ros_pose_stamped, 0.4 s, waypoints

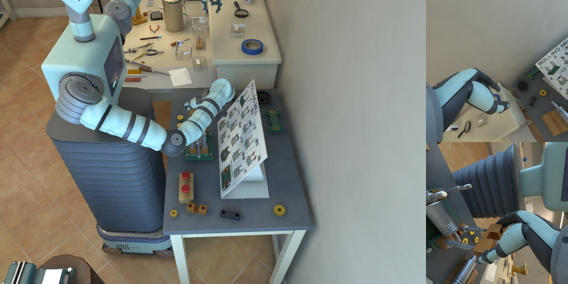R 354 64 192, -5 49 -87, -99 -10 0, 70, tips 14 -2 105, 17 81 106, 3 81 106. L 403 308 497, -1 0 -100, -99 -17 1, 17, tips 13 -19 105, 13 -60 105, 5 -36 62. Base. Camera 466 -918 1113, -3 66 -75, 100 5 0
right_pose: {position: {x: 0.3539, y: 0.0645, z: 0.1918}, orientation: {x: -0.718, y: 0.647, z: 0.190, w: 0.170}}
right_gripper: {position: 0.0705}
right_thumb: {thumb_x: 0.0137, thumb_y: -0.0025, thumb_z: 0.1051}
right_index: {index_x: 0.0175, index_y: 0.0806, index_z: 0.1059}
right_middle: {middle_x: 0.0030, middle_y: 0.0805, middle_z: 0.1059}
left_pose: {position: {x: 0.4031, y: 0.3083, z: 0.4971}, orientation: {x: 0.764, y: -0.645, z: -0.002, w: 0.002}}
left_gripper: {position: 0.0166}
left_thumb: {thumb_x: 0.0131, thumb_y: -0.0189, thumb_z: 0.1047}
left_index: {index_x: 0.0130, index_y: -0.0598, index_z: 0.1052}
left_middle: {middle_x: 0.0052, middle_y: -0.0363, middle_z: 0.0620}
base: {forward: 0.0000, left: 0.0000, turn_left: 0.000}

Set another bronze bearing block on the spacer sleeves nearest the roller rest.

right_pose: {position: {x: 0.3537, y: 0.0654, z: 0.1703}, orientation: {x: -0.718, y: 0.647, z: 0.189, w: 0.170}}
right_gripper: {position: 0.0555}
right_thumb: {thumb_x: 0.0128, thumb_y: 0.0225, thumb_z: 0.1061}
right_index: {index_x: 0.0168, index_y: 0.0616, index_z: 0.1069}
right_middle: {middle_x: 0.0032, middle_y: 0.0707, middle_z: 0.1051}
left_pose: {position: {x: 0.4029, y: 0.3090, z: 0.4971}, orientation: {x: 0.764, y: -0.645, z: -0.002, w: 0.002}}
left_gripper: {position: 0.0170}
left_thumb: {thumb_x: 0.0135, thumb_y: -0.0187, thumb_z: 0.1047}
left_middle: {middle_x: 0.0048, middle_y: -0.0365, middle_z: 0.0617}
